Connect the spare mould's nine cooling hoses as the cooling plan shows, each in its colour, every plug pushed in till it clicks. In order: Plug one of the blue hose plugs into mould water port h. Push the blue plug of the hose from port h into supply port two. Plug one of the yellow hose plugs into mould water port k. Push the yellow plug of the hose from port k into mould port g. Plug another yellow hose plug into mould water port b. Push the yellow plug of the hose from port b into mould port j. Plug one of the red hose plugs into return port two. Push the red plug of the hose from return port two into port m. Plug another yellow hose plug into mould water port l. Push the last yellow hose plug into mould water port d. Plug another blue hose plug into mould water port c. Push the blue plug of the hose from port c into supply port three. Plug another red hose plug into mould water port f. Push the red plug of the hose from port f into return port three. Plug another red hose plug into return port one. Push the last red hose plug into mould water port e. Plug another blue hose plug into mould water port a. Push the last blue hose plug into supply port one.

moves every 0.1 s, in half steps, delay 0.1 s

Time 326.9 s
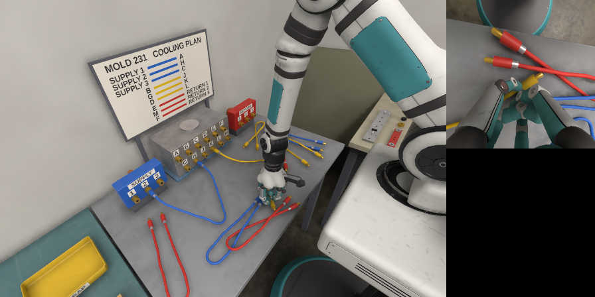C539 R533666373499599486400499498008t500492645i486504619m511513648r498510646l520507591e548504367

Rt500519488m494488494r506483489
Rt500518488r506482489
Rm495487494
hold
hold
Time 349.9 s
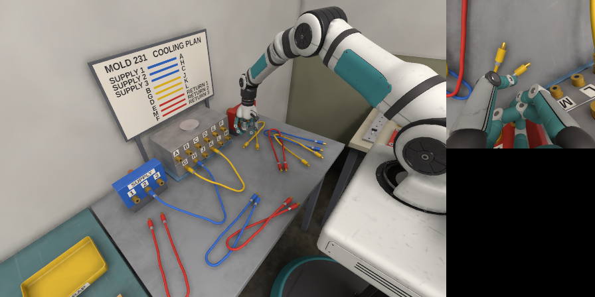C539 R518652465491599489420499559028t500477647i486504619m513518647r487518647l520507591e559532396

R507540488
R509550485500498500500
R505546488
R502538491
R500528494
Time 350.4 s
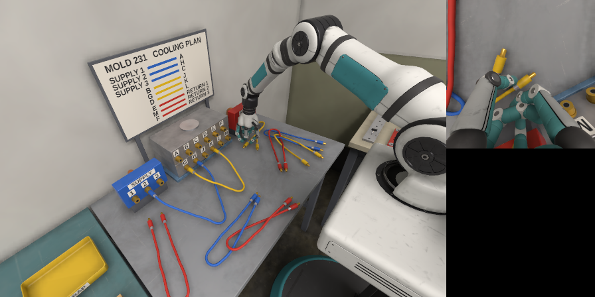C539 R519663463491599489419500559028t500477647i486504619m513518647r487518647l520507591e559536397

R501514496
hold
R501500498r499502500
Rr499503501
Rt500510500m496494500r499502501
Rt500511500r505494500
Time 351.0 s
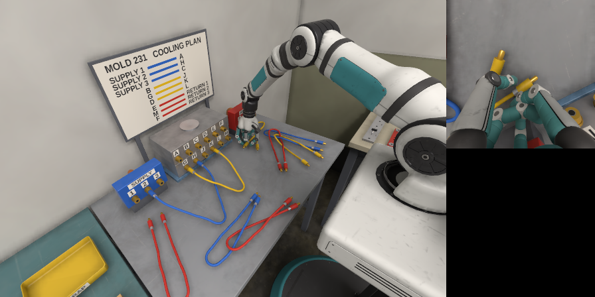C539 R519666462491599489419499559028t500477647i486504619m513518647r487517646l520507591e558539398

Rt500509500m496494500
Rt500506500m496494499
Rt500507498m495491498
Rt500510496m494490496r502497499
Rt500513492m493487494r503496499
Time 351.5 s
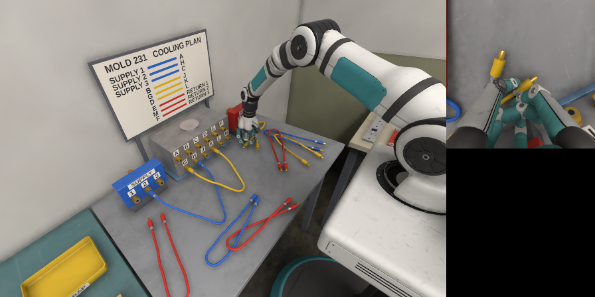C539 R519666462491599489419499559016t500486649i486504619m510514649r491513647l520507591e558538398

Rt500510493m492485491
Rt500508495m493485491r504495499
Rt500507495m494485492
hold
hold
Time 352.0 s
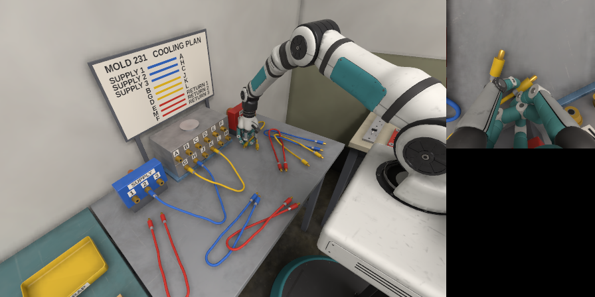C539 R519666463491599489419499559014t500485648i486504619m509513649r491512647l520507591e558539398

Rt500521489m492491494r508488492
Rt500526484m489488491r509487491
hold
Rt500523485m490485490
hold
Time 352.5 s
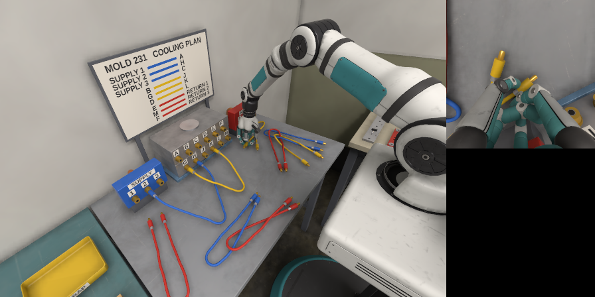C539 R519666462491599489419499559013t500486648i486504619m509513649r493511647l520507591e558539398

hold
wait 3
R502488500
R503474497
R502456483500502500500
R501446463500508500500
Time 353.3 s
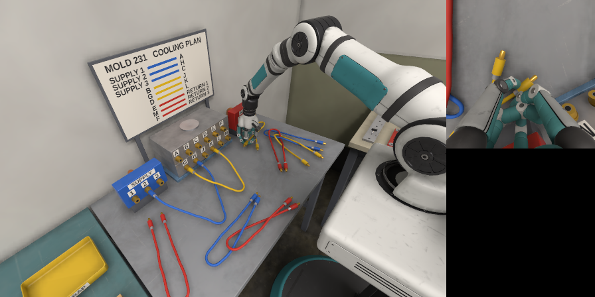C539 R520663462491599489419499559013t500487648i486504619m509513649r493512648l520507591e559537397

R498450435500520500500
R496464408500530500500
R492478395500540500500
R492488395500546498500
R493496399498548499500
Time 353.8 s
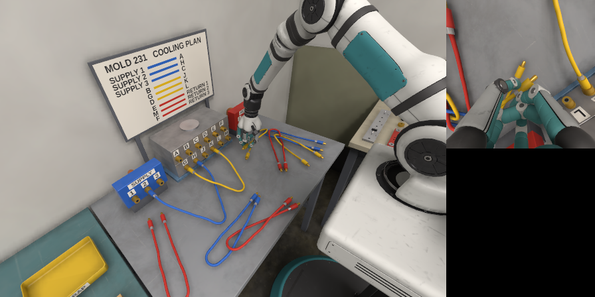C539 R518653440489599493438499578013t500488648i486504619m510513649r493513648l520507591e559517387

R496498402498550500500
R501498405500552500500
R502498407500552500500
R502498409498552499500
R501498411498552499500
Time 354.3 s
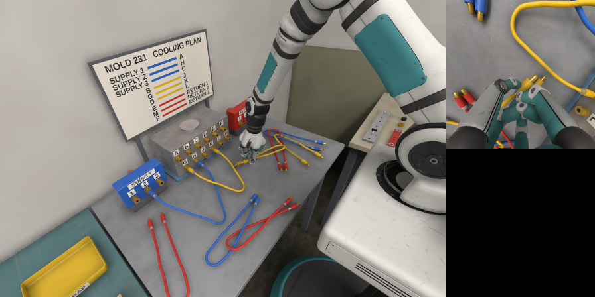C539 R517653414487599498482499598013t500488647i486504619m510513649r494513648l520507591e557504374

R486496417500554500500
R466494428500554500500
R444488458498550499500
R429484489498546499500
R419478508498548500500
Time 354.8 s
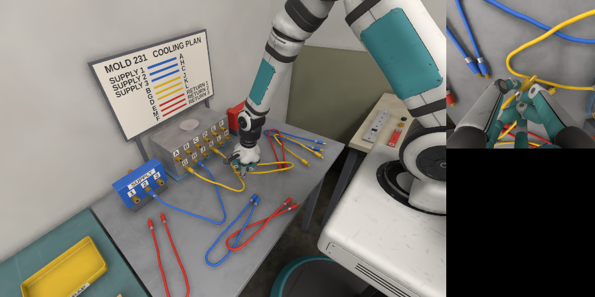C539 R508651397489599504530500595013t500488647i486504619m510513649r494514648l520507591e551499363

R413470513498550500500
R409462516500548500500
R406458519500546500500
R405460526500538502500
R404466530500528502500
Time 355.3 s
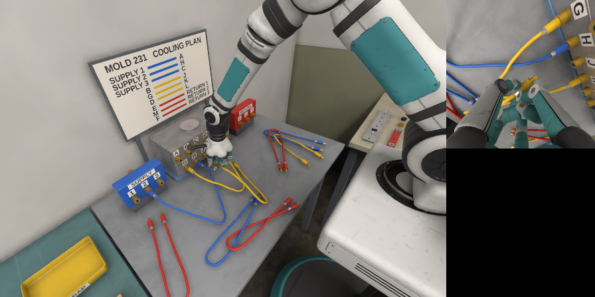C539 R482643402492599508568500574013t500488647i486504619m510514649r494514648l520507591e543502358

R419476532500518500500
R442488533
R469496524
R490498511
hold
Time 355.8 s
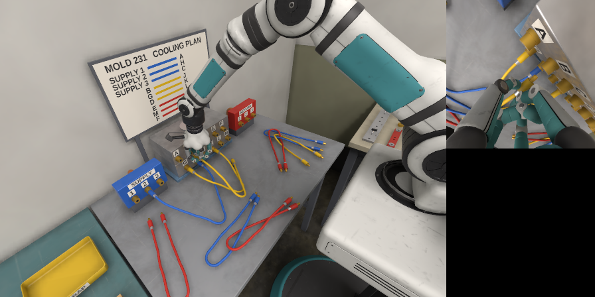C539 R466639409493599508575500566013t500488647i486504619m510514649r494514648l520507591e536511360

R504496499500500502500
hold
hold
R494498508497508497500
R485496514494514493500
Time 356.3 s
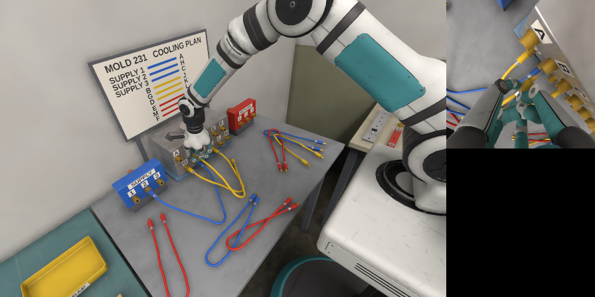C539 R466639409492599509575500566013t500488647i486504619m510514649r494514648l520507591e536511360

R485496516495510495500
R491498513
R494496510
R496498507
R496498507
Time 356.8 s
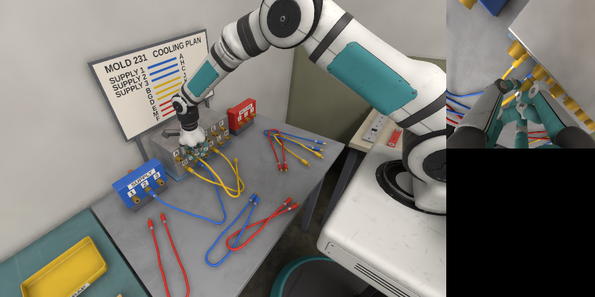C539 R462639412496600506580499561013t500488647i486504619m510514649r494514648l520507591e533516362

hold
R499496504
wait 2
R496496509
R493496512
R489494515
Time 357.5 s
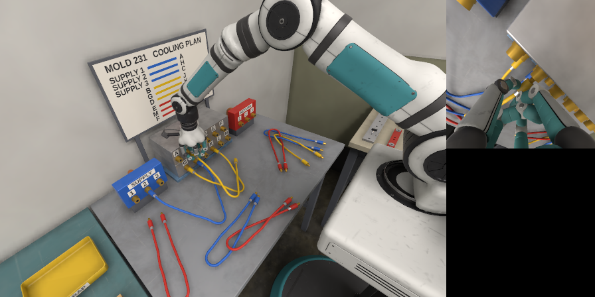C539 R462639412497600506580499561013t500488647i486504619m509514649r493514648l520507591e532517363

R488492517
R487492522
R485492524
R487492522503502503500
hold
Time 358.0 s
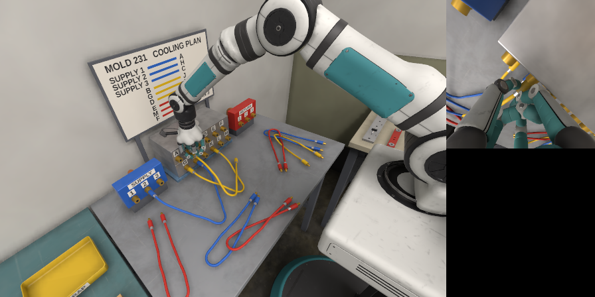C539 R460639414497600505579499561014t500488647i485504619m508514649r491514649l520507591e531519364

Ri498502496
Ri497502494
Ri496503492
Ri496503492
R491492515i495504491
R498492509
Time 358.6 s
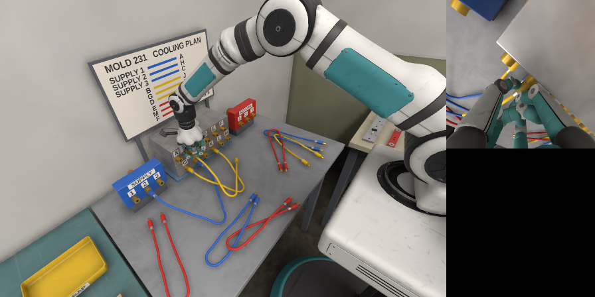C539 R460639415497600505580499561014t500488647i485505617m507514649r491514649l520507590e531519364

R504494501
R507496496i499500500
R509496496r509484490
Rm490484490
Rr507485491
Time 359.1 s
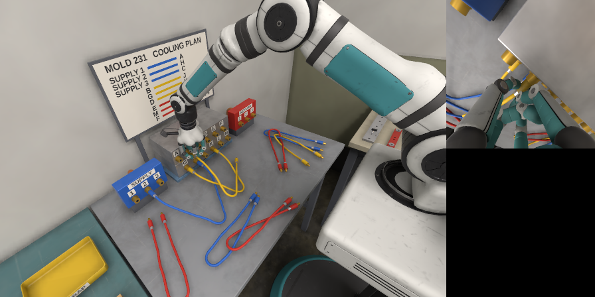C539 R460639414496600506580500560013t500487647i486504619m509513649r493514648l520507591e532517364

hold
Rm489484489
Rt500506494m502502500r497504500
Rt500486502m505506500r494505500
Rr493504500
Rt500486502m505506500r492504500
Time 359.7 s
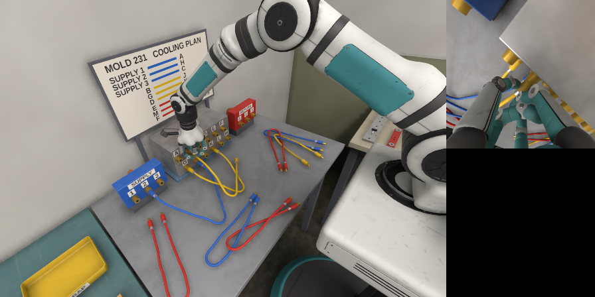C539 R460639414496600506580500560022t500482647i486504619m511516649r490517648l520507591e532517363

Rt500491500m501501499r497501499
R502500500t500501497m500499498r500500499
Rt500507496m499498498
hold
Rt500504499
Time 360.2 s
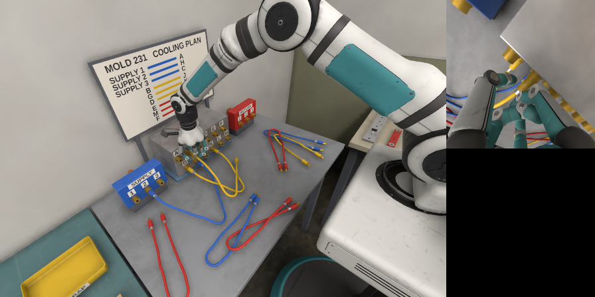C539 R461639414496600506580499560031t500475646i486504619m513518647r486519647l520507591e532517363

Rt500500501
Rt500499502
Rt500499501
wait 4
R504496501
hold
R504498501
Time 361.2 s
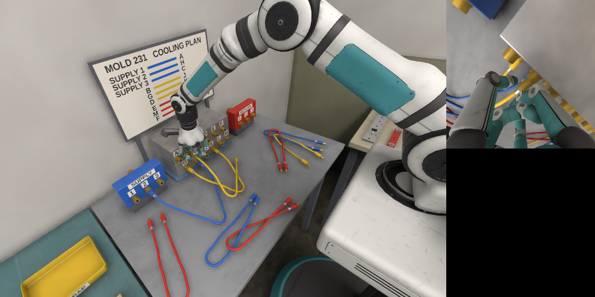C539 R461639414496600506580499560029t500478646i486504619m513518647r486518647l520507591e532517363

hold
hold
R512470491
R523448486500494500500
R547458497498470499500
R567488514495444495500
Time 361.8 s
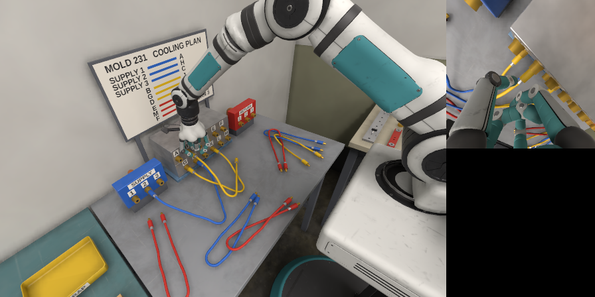C539 R464632412496600506577499564029t500478647i486504619m513518647r486518647l520507591e535512361

R566500525495428495500
R558500525497420495500
R550500520498418492500
R548500517498418492500
R546500518500418494500
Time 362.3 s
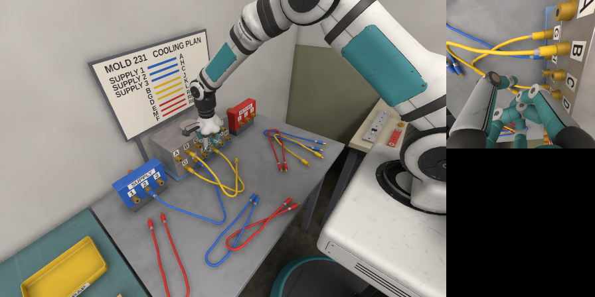C539 R480632418499600501517499599029t500478647i486504619m513518647r486518647l520507591e542507365

R546500518500418494500
R544504518502420491500
R544506518502420493500
R544512518505418495500
R542516518505418495500
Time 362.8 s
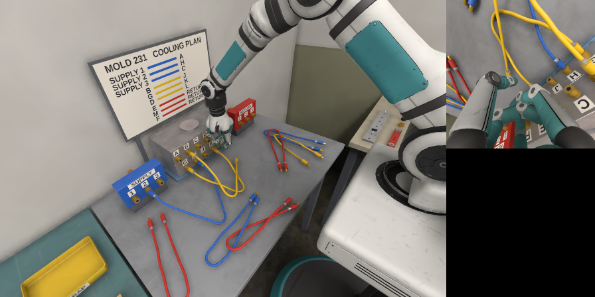C539 R491633422504600503450500586029t500478647i486504619m513518647r486518647l520507591e546506367

R541522517505418495500
R539532515507420496500
R532544513508422498500
R523554511508428498500
R514556507504450499500
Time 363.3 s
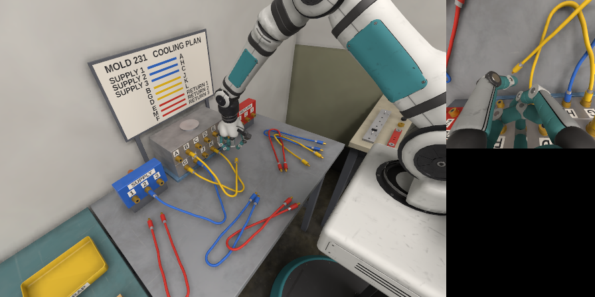C539 R500642427502599511404499527029t500478647i486504619m513518647r486518647l520507591e548506369

R507550504502474500500
R502528501502490500500
R502506500
hold
hold
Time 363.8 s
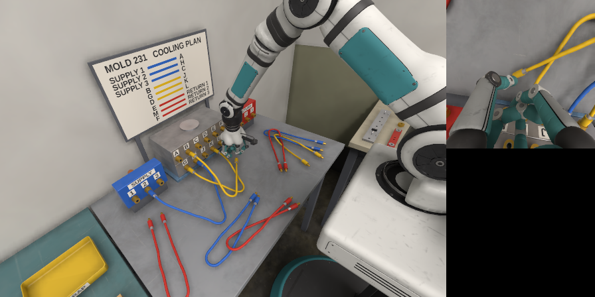C539 R502652428500599514400500502029t500478647i486504619m513518647r486518647l520507591e546511373

R500516502486502501500
R501532504476504502500
R501524504482504500500
hold
hold
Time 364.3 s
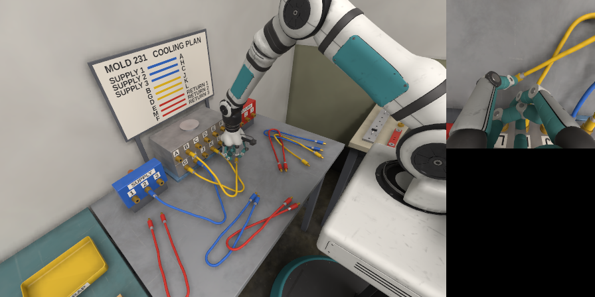C539 R502657429500600502400500504029t500478647i486504619m513518647r486518647l520507591e546516377

hold
R508520498504504501500
R512540499508506500500
R510542500506504500500
R506532499
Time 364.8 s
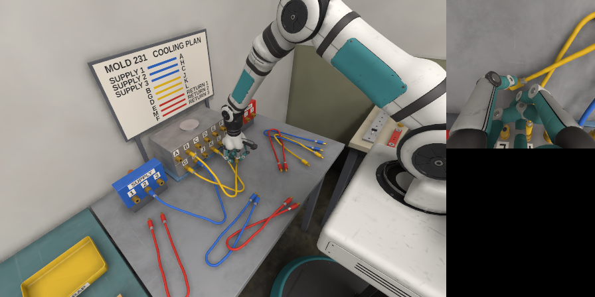C539 R503662428500600505400499507029t500478646i486504619m513518647r486518647l520507591e545518378

R504518499
hold
hold
hold
Rt500510500m497493500r505494500
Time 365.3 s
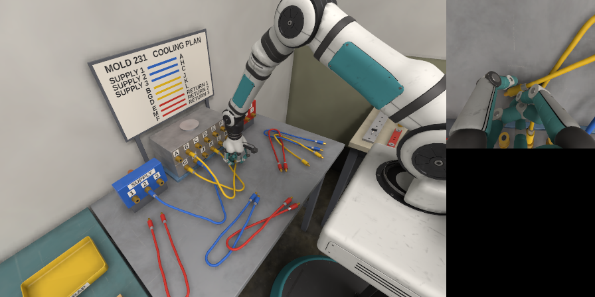C539 R503665429499600506400499508029t500478646i486504619m512518647r486518647l520507591e544521379

hold
Rm497493500r505494500
R502500500t500504500m497494500r504494499
Rt500506498m496493499r505492497
Rt500509496m496492498r506491497
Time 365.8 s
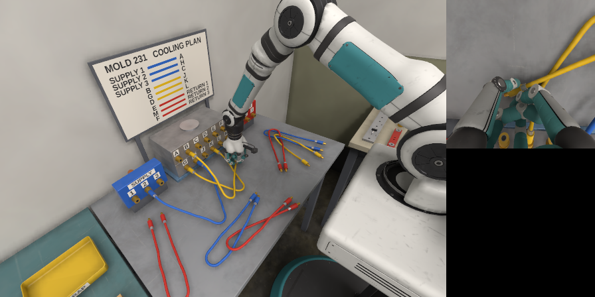C539 R503665428499600506400499507015t500485648i486504619m509513648r491514648l520507591e544521379

Rt500515492m494490496r506489496
Rt500515491m493489493r507488493
Rm494490493r507487492
Rm495492495r506487493
hold
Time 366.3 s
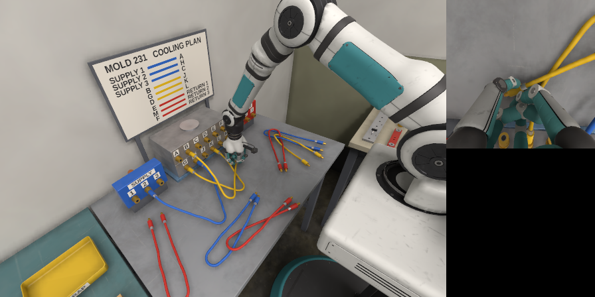C539 R503665428499600506400499507013t500485648i486504619m508511648r492512649l520507591e544521379

hold
Rt500524486m491487491r509487491
Rt500525486m490487491r509486491
hold
Rm491485490r509484490
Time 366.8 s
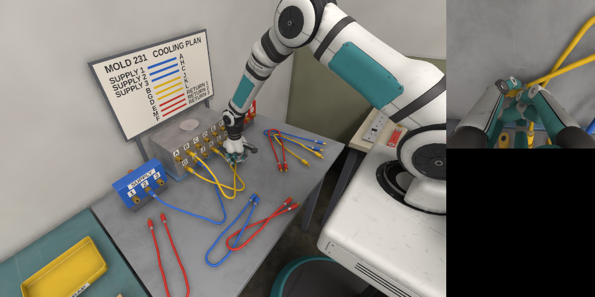C539 R503665428499600506400499507013t500488648i486504619m508513649r492514649l520507591e544521379

Rt500521487m491484490r509483490
hold
hold
hold
hold
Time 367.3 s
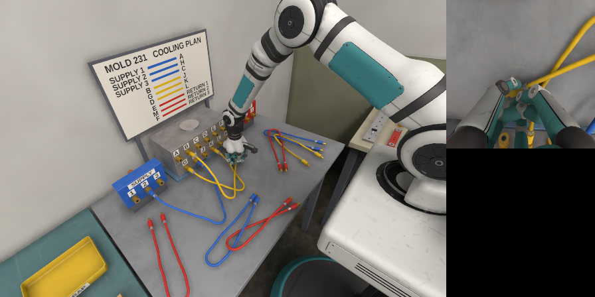C539 R503665428499600506400499507013t500488648i486504619m508513649r492515649l520507591e544521379

R502490500
R500478498
R492462494
R485450489500494498500
R478454487501476496500
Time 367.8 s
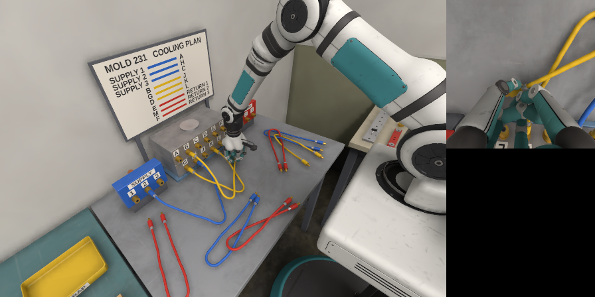C539 R502660427500600506400499507013t500489648i486504619m508514649r492515650l520507591e544518378

R476466485500456494500
R476478487500446494500
R479482489502446493500
R478486487502446493500
R478488487504446493500
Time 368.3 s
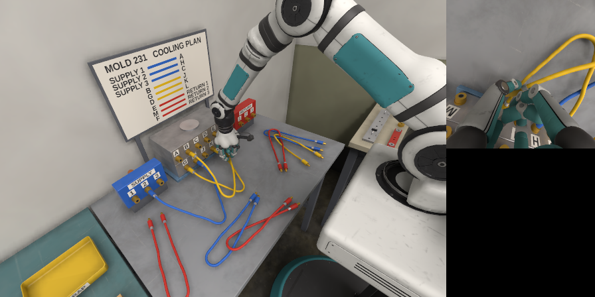C539 R495652424503600508407505464013t500489648i486504619m508514649r492515650l520507591e543514372

R478490485505444495500
R474494486505446495500
R461504491505456497500
R452516498503466497500
R455522509502482500500
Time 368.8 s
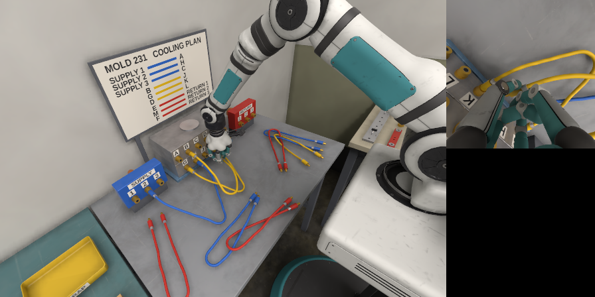C539 R486652421503599514434512426013t500489648i486504619m508514649r492515650l520507591e538514368

R466524519500494500500
R483516515
hold
hold
hold
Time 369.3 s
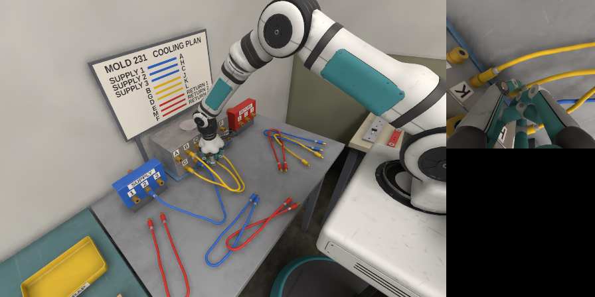C539 R480657424503599514438513423013t500489648i486504619m508514649r492515650l520507591e534522370

R498498507506498507500
R491496513509496510500
R489496513
R491496513
R492498510
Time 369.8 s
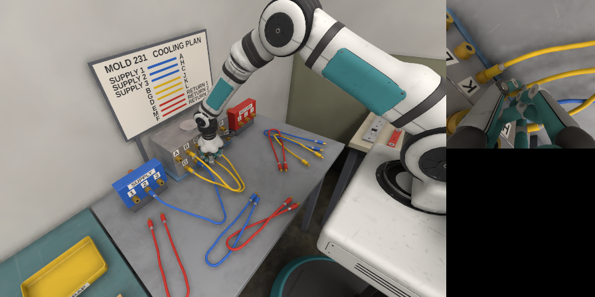C539 R477656426498598518439513422013t500489648i486504619m508514649r492515650l520507591e534521370

R496498507
R497498505
hold
hold
hold
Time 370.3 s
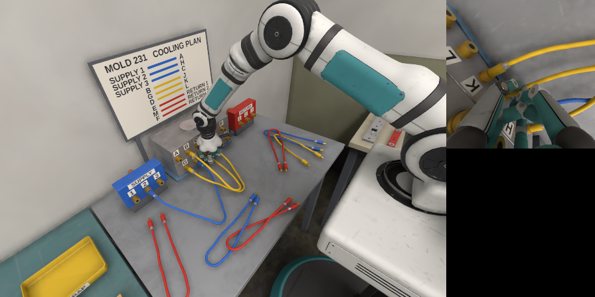C539 R476656427499598517439513422013t500489648i486504619m508514649r492515650l520507591e534523371

hold
R493496506
R488496509
R484496512
R484494512
R481492513
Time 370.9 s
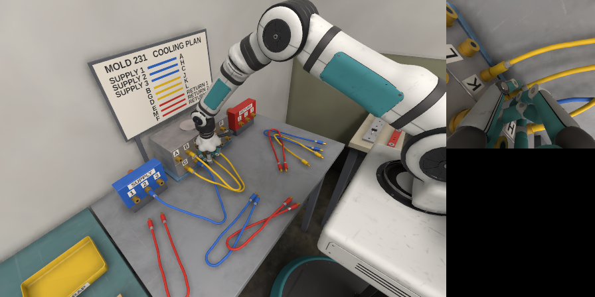C539 R475656428499599517439513422013t500489648i486504619m508514649r493515650l520507591e533524371

R477492516
hold
hold
Rl500499504
Rl499498506
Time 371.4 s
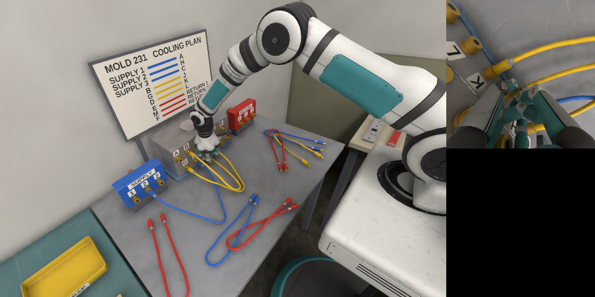C539 R474656429500599517438513422013t500489648i486504619m509514650r494515649l520507591e532526371

Rl499497508
Rl498496508
R486494510l498496508
R493496504
R501496498
R505498495l500501499
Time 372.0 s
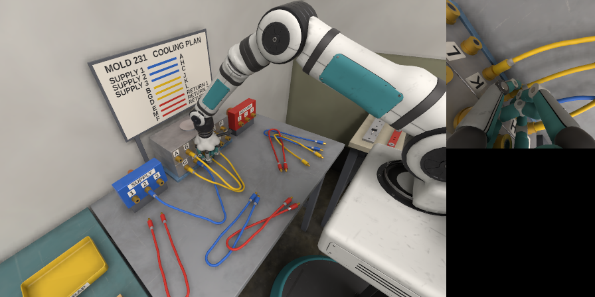C539 R474656429499598517438513422013t500489648i487503621m509514650r493515649l520505595e533525371

R507498494m491483490
R507498494
Rr510483489
Rm493484490
hold
R505498495500500500500t500506495m502502500r498502500
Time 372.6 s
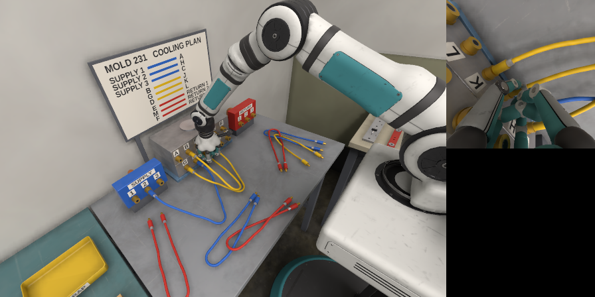C539 R474656429498598518439513422013t500489648i487505620m508514649r492514650l520506593e533524371

Rt500488500m504504500r497504499
Rt500487501m505505500r495506500
Rt500486501m506504500
Rt500489500m502501500r498501500
Rt500500497m501499498r500498498
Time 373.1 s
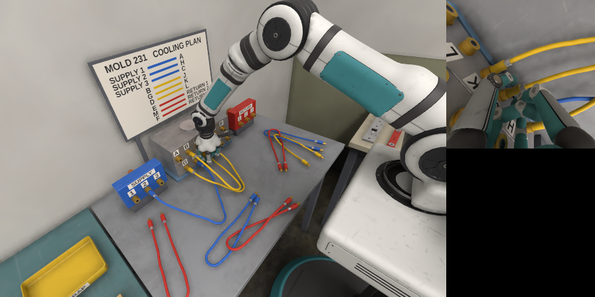C539 R475656428498598518439513422032t500475649i487505620m513519649r487520650l520506593e533523371

Rt500505497m500499498
Rr500499498
hold
Rt500500501
hold
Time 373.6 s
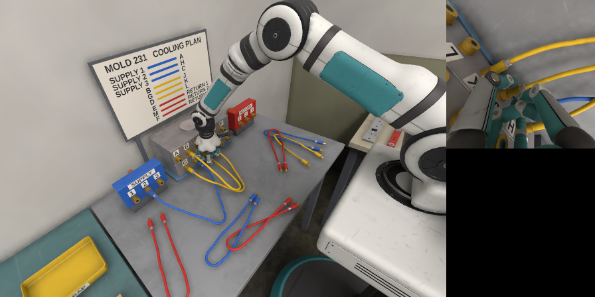C539 R475656428498598518439513422028t500478646i487505620m513518647r488518647l520506593e533523371

hold
R512472489
R528450479498502500500
R567462479496514499500
R606490486491530496500
R622504492486544495500
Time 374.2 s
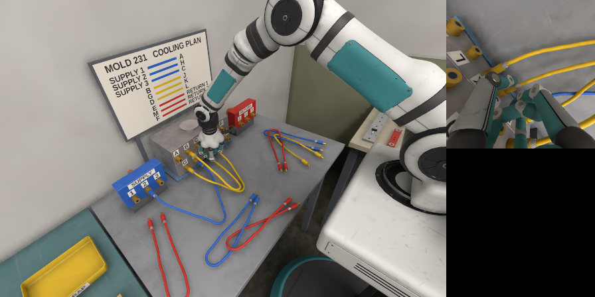C539 R482649425499599517435512425028t500478647i487505620m513518647r487518647l520506593e538515368

R622504494483550496500
R620504495481554499500
R620504493481556499500
R620504493482556500500
R620504493482554502500
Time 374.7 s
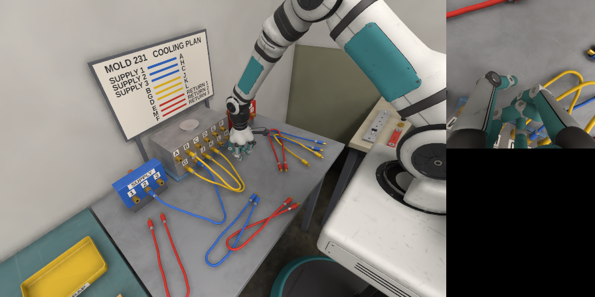C539 R515651422505600500408505461028t500478647i487505620m513518647r487518647l520506593e551508374

R618502493484548504500
R612502495488538503500
R591502494492524502500
R565502494496510501500
R534500498
